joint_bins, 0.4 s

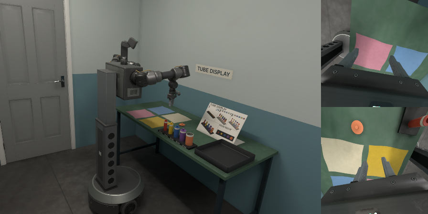R joints 102 18 -114 101 -68 7 63, 514 -145 1010, 0 0 -100, -94 -34 0, 40. L joints 110 59 -119 119 -75 4 59, 432 399 1032, 0 0 -100, 100 1 0, 88. Torso joints 827. Base. Camera -913 -1712 1636, 61 74 -30, 78 -62 7

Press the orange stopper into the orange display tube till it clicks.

128 127 128 127 128 128 126 94 128 129 128 128 128 128 128 205 128 128 128 120
